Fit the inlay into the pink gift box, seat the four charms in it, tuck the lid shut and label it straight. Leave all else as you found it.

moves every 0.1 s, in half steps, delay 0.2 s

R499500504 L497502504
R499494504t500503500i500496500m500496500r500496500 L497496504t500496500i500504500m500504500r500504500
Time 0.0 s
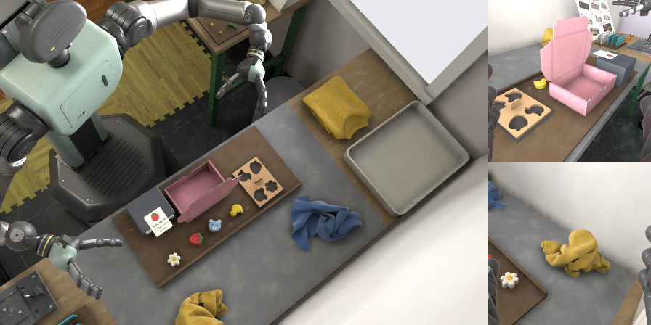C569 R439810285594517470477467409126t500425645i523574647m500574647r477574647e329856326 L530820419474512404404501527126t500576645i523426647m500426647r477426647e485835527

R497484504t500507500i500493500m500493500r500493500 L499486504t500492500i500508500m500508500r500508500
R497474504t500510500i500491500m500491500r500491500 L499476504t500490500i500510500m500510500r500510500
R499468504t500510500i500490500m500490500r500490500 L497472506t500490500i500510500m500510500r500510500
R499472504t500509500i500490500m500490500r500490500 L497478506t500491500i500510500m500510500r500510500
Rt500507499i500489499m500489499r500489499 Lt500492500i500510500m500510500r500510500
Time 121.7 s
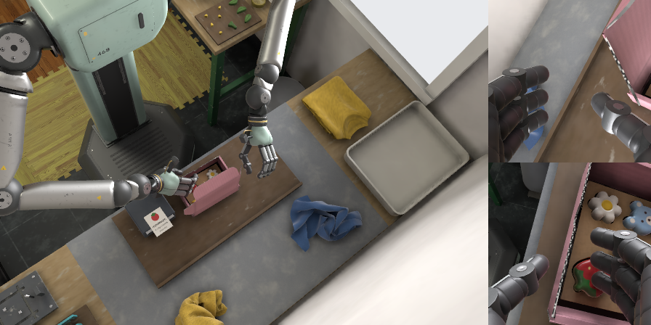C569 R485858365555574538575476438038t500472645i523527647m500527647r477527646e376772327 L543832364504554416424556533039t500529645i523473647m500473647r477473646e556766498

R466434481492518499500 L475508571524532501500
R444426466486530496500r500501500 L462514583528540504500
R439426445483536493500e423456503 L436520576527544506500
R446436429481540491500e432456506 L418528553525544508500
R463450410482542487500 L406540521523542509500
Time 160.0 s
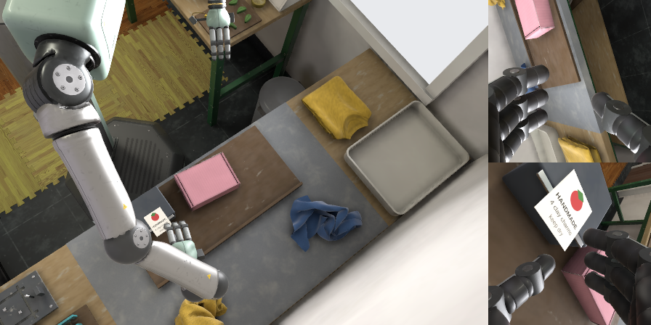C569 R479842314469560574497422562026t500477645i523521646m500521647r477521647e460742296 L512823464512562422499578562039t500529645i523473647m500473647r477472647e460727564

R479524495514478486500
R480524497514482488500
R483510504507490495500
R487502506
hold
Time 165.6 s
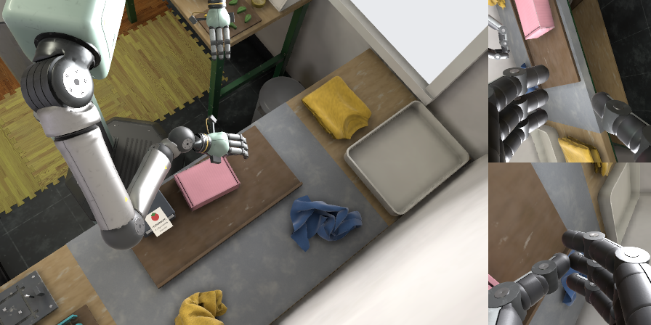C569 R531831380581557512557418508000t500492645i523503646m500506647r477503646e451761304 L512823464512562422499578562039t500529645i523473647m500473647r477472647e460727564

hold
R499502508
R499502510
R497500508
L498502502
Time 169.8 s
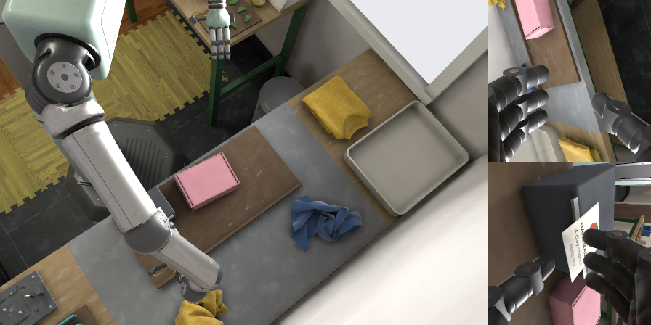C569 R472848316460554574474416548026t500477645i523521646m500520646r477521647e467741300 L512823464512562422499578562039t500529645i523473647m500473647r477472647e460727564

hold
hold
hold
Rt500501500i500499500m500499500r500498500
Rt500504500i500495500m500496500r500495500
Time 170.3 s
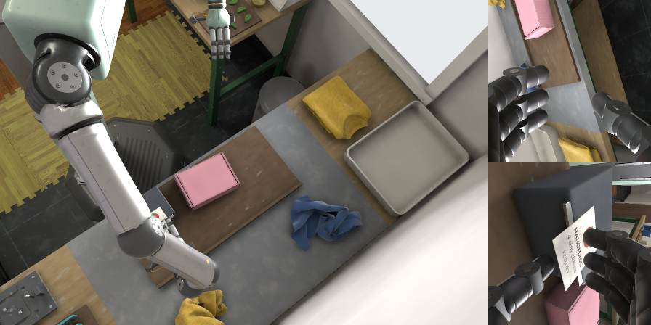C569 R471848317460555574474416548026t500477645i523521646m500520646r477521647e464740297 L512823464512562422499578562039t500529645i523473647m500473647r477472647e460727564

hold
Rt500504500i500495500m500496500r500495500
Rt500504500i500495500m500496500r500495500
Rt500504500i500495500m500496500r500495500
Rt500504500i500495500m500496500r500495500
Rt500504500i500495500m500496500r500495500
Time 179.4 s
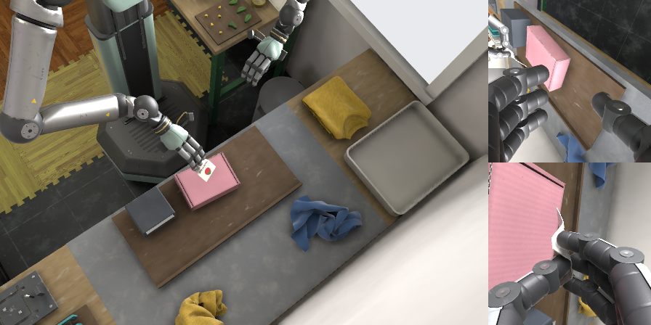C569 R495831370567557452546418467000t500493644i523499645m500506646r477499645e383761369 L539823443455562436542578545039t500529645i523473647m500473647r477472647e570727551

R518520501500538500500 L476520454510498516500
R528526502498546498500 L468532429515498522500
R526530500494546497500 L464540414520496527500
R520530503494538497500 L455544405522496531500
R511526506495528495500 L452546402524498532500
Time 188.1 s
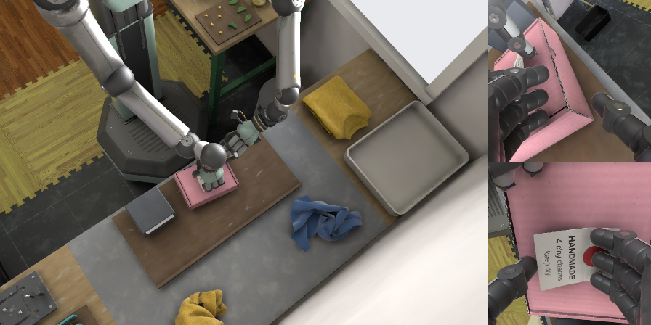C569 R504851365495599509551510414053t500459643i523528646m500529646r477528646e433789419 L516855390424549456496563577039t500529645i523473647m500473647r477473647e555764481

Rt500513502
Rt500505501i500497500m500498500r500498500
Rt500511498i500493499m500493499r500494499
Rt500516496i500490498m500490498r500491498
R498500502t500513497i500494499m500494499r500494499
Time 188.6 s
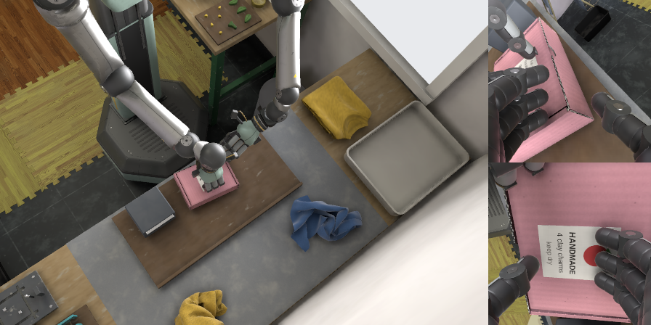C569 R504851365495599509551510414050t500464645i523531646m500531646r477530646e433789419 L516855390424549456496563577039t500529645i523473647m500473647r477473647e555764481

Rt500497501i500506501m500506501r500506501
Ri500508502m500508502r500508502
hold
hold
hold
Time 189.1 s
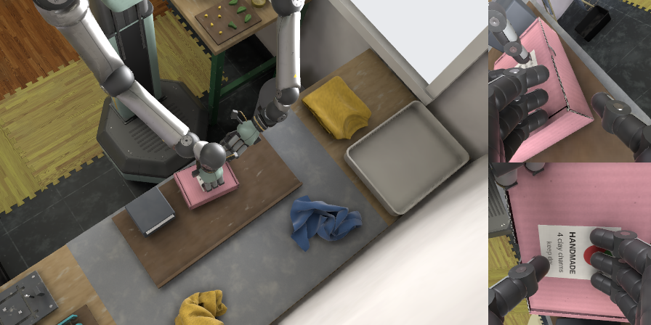C569 R504851365495599509551510415040t500471643i523528646m500528646r477528646e433789419 L516855390424549456496563577039t500529645i523473647m500473647r477473647e555764481

Rt500499501
R498500502
hold
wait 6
R496502499504506503500
R494500497506512503500
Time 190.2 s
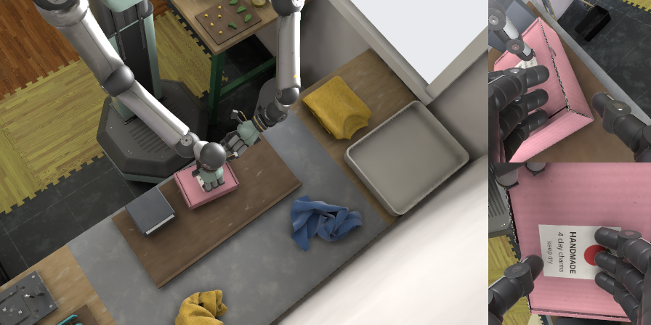C569 R504851365495599509551510415046t500467645i523531647m500531647r477531647e433789419 L516855390424549456496563577039t500529645i523473647m500473647r477473647e555764481

R495502495
R497504495502502500500
R499502494
R501502496
R501504496
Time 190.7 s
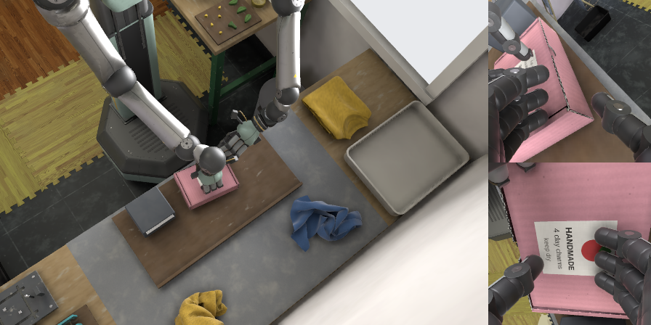C569 R503851364494599512546513412046t500467645i523531647m500531647r477530647e434788418 L516855390424549456496563577039t500529645i523473647m500473647r477473647e555764481

R501504494
R501502496
R500502498r500502500
Ri500501500m500501500 Lr500517495
hold
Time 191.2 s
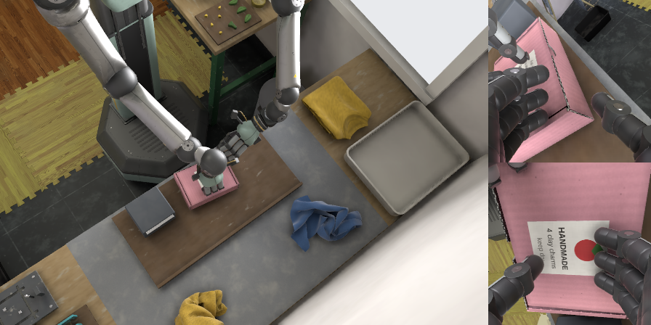C569 R504851363494599512546514412046t500467645i523530647m500530647r477530646e435788417 L516855390424549456496563577039t500529645i523473647m500473647r477473647e555764481

Rm500502500
Rm500501500
R498504502
R500506502
R500508502500502502500
R503508505r500502501
R505508507
R509508509
R506508513i500502501m500502501
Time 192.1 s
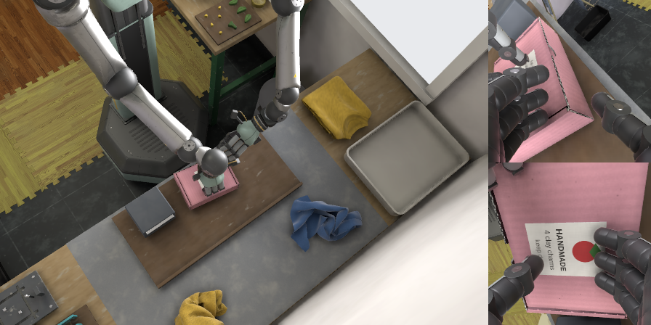C569 R505851362493599512545513412046t500467645i523530646m500530646r477531646e436787416 L516855390424549456496563577039t500529645i523473647m500473647r477473646e555764481

R499508518
R491508523r500502501
R486508526
R484508528
R482510530
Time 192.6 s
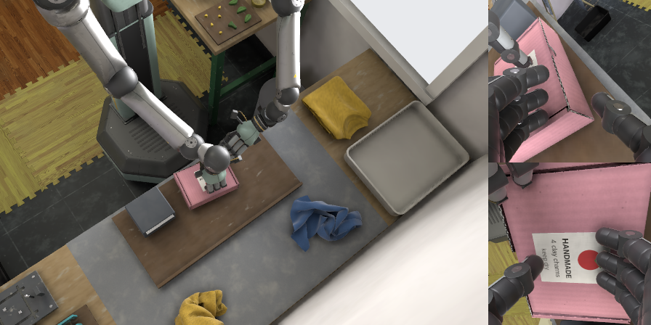C569 R506851365494599511545513412048t500467645i523532647m500532647r477533647e435788417 L516855390424549456496563577039t500529645i523473647m500473647r477473646e555764481

R482510530m500499500r500499500
R482508530r500498500
R482508530 Lr500516496
R482508530m500499500r500497500
R482508528i500499500
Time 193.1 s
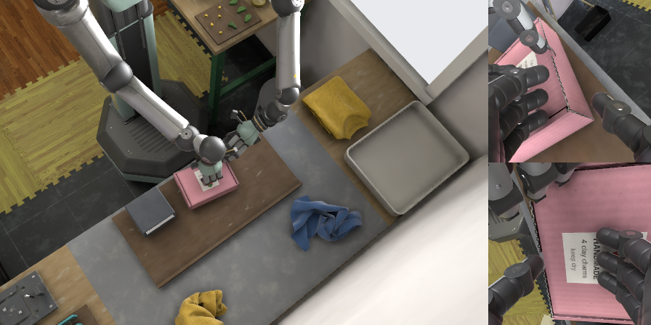C569 R503851371494599511545513412048t500467645i523532647m500532647r477533647e431790423 L516855390424549456496563577039t500529645i523473647m500473647r477473646e555764481

R485508522m500499500
R487508516m500499500
R487508508
R486508502i500498500
Rm500499500
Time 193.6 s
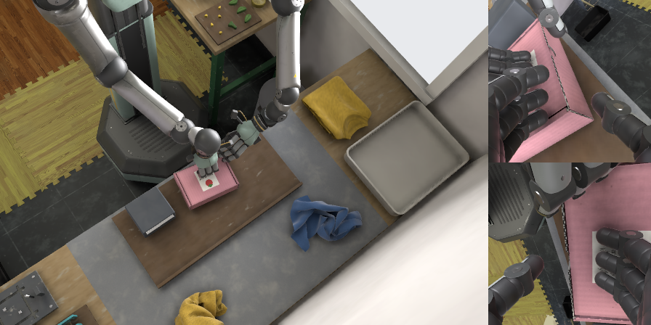C569 R499851378494599511545513412047t500467645i523532647m500531647r477531647e427792428 L516855390424549456496563577039t500529645i523473647m500473647r477473646e555764481

Ri500499500
hold
hold
R488508502504500503500i500500499r500501500
R483510504
R484510502
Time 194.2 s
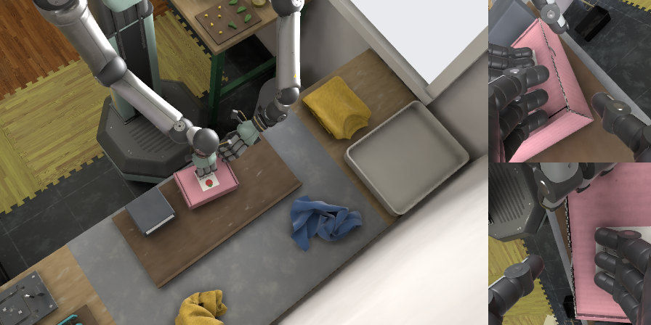C569 R498851378494599512545513412046t500467645i523530647m500530647r477530647e426792428 L516855390424549456496563577039t500529645i523473647m500473647r477473647e555764481

R486510498i500501500r500501500
R493510493i500501501m500501500
R500510488m500502500
R505508481r500503501
R507508477m500504501r500504501
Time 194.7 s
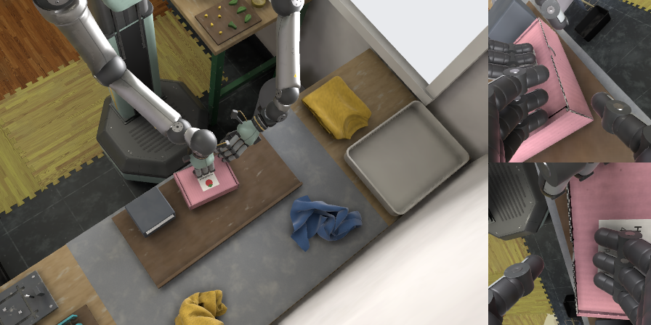C569 R496851377493599512546514412044t500467645i523530646m500528646r477529646e426792428 L516855390424549456496563577039t500529645i523473647m500473647r477473647e555764481

R510508473i500505501m500505501r500505501
R510508473r500506502
R510510473i500507502m500506502
R510510475m500507502r500507502
R510510475i500507502
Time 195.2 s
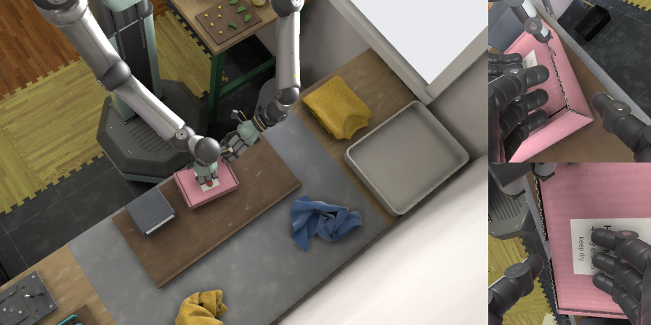C569 R499851371493599513545514412044t500467645i523528646m500528646r477528646e430790423 L516855390424549456496563577039t500529645i523473647m500473647r477473647e555764481

R510510475i500508502m500508502r500508502
R507510477
R505510481i500508501m500508501r500508501
R502506488i500508501r500508501 Lr500517495
R501498494i500508501r500508501
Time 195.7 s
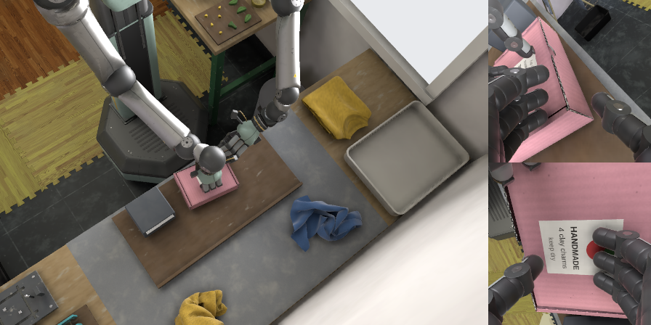C569 R503851364493599512545514412045t500467645i523529647m500529647r477529647e434788418 L516855390424549456496563577039t500529645i523473647m500473647r477473647e555764481

R500482500m500506501
R499468504i500503500m500501500r500503500 L494514513
R501460510i500496499m500496499r500496499
R500460512i500495499m500495499r500494499
R499476508
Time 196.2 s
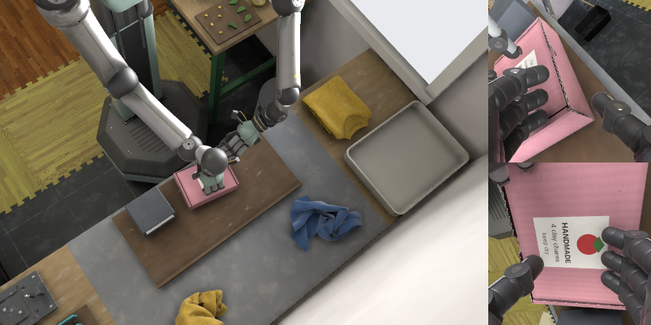C569 R504848363493599513545515412052t500467645i523537648m500537647r477537648e436787417 L516855390424549456496563577039t500529645i523473647m500473647r477473646e555764481

Ri500497500
R498502502
Rm500499500 L494512513
hold
L494514513
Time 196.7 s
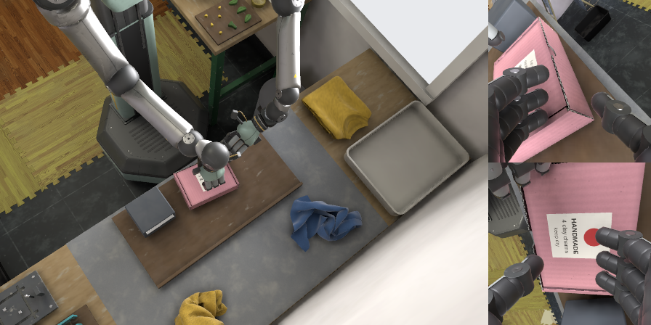C569 R504841364493599513545515412048t500467645i523531647m500532646r477531647e436788419 L516855390424549456496563577039t500529645i523473647m500473647r477473646e555764481

hold
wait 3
Re515484464 Lr500517496
hold
hold
R490480499498500498500t500498500i500502500m500502500r500502500e515486466 L496492516t500502500i500497500m500498500r500515496
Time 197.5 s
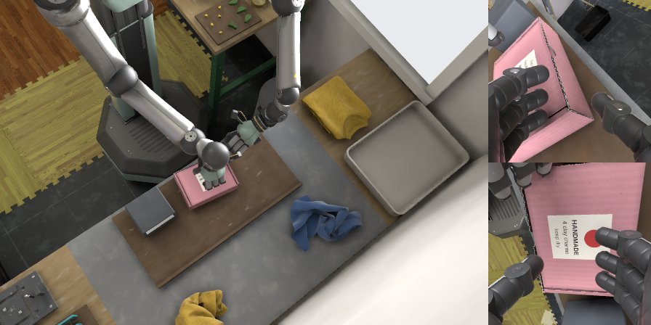C569 R504841365493599513545515412047t500467645i523531647m500531646r477531647e436788418 L516855390424549456496563577039t500529645i523473647m500473647r477473647e555764481

R482456495496500497500t500495500i500506500m500505500r500505500e505490466 L501466520507498497500t500505500i500494500m500494500r500511497
R463438491493500495500t500491500i500509500m500509500r500509500 L512440530503496490500t500509500i500491500m500491500r500501498
R443430488489500490500t500489500i500511500m500511500r500511500 L520424545500494484500t500511500i500489500m500489500r500483502
R430434484488502488500t500488500i500512500m500512500r500512500 L529428561499494480500t500512500i500488500m500489500r500477503
R422442482486502486500t500488500i500512500m500512500r500512500 L535440568498492475500t500512500i500488500m500488500r500476502
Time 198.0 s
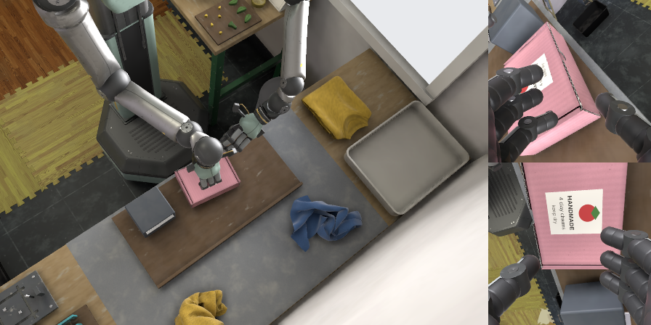C569 R499830362496599509546510412058t500462645i523537647m500537647r477537647e430789416 L519846394428554455498562578050t500535645i523467647m500466647r477481644e562761490

R416452478484500486500t500487500i500512500m500511500r500511500 L542450571496490471500t500513500i500488500m500488500r500480501
R413460475484500486500t500487500i500511500m500511500r500511500 L546460575496490471500t500513500i500489500m500488500r500484500
R409470475484500486500i500508500m500508500r500508500 L549470580496490469500t500513500i500489500m500489500r500486500
R406478476482500483500 L549478582496490469500i500492500m500492500
R406484476482502483500 L549482582496490469500
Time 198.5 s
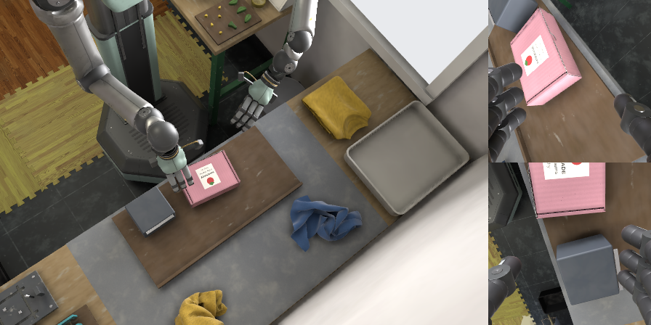C569 R478815356511599495545490411093t500444645i523555647m500555647r477555647e415794423 L531831413449568448507563577086t500552645i523449647m500449647r477449647e572748519

R410488479482502485500 L545488577496490469500e503458551
R424494481486500488500e519498521 L537494566498492475500
R445500486489500490500e524498503 L528498546497494481500
R471504492 L514502526
R490504497 Lt500501500
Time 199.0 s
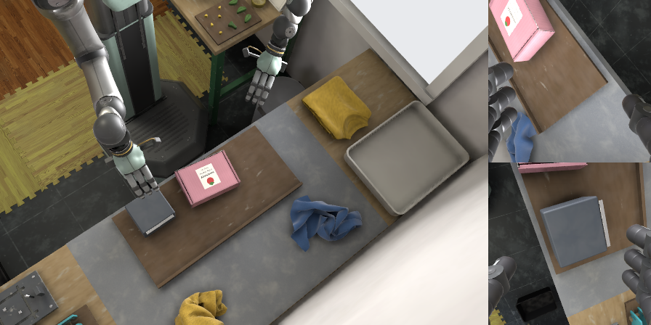C569 R457811350524595481542472414099t500441645i523558647m500558647r477558647e412794441 L543827431471577443516562577098t500558645i523443647m500443647r477443647e573734541

L496502501
hold
L495502503500500498500
hold
R497504504
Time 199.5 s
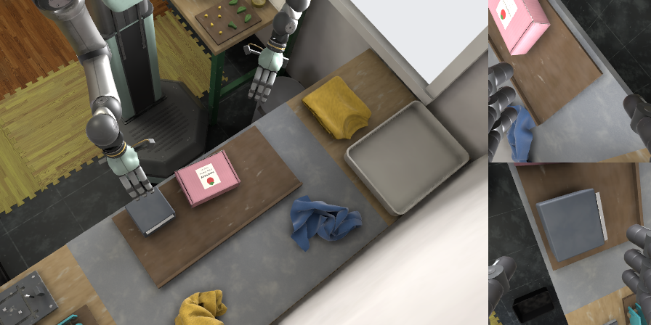C569 R453811348526594479541469414100t500441645i523558647m500558647r477558647e413794443 L545827434476578442518562576099t500559645i523443647m500443647r477443647e572732545

R497504504
hold
hold
L497508492505480507500
L497514481510456514500
L494520473511438520500
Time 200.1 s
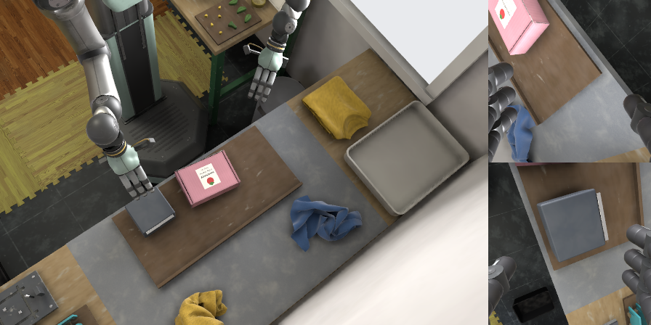C569 R453811349526594479542469414100t500441645i523558647m500558647r477558647e413794443 L545827435476578442518562576099t500560645i523443647m500443647r477443647e572732545

L494524469509426522500
L495528467507420523500
L493528465502416527500
L493528465496416526500e486566445
L493530465490418525500e480568446
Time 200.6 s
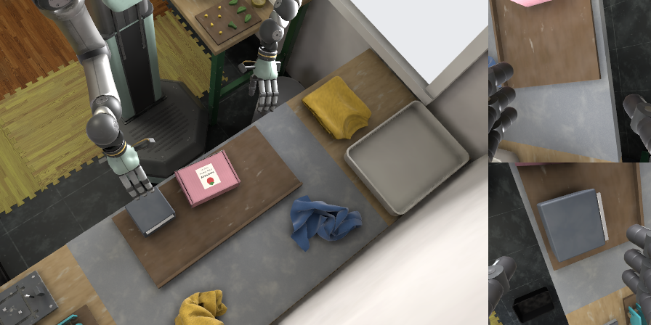C569 R453811349526594479541469414100t500441645i523558647m500558647r477558647e413794443 L545832427496581441459553575099t500560645i523443647m500443647r477442647e571741539

L493530463484418526500
L491532462480418525500
L489534462476420525500
L490534460470422524500e442582439
L490538458464424523500e435580430
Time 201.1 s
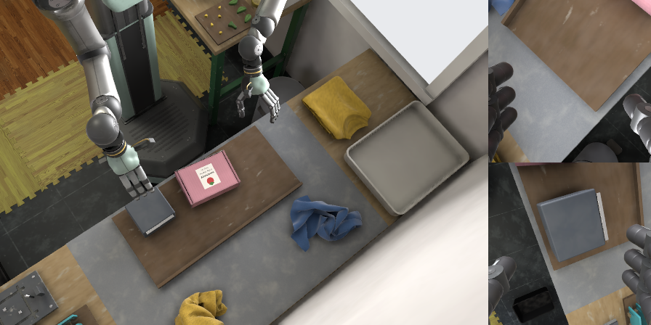C569 R453811349526594479541469414100t500441645i523558647m500558647r477558647e413794443 L545840417523577441409538515099t500560645i523443647m500443647r477442647e563759531

L485544453462430523500e422580424
L475552450471450516500e421570420
L463558448483472508500e427554419
L462544454492488501500e442536427
R497502504 L465524463e458522441
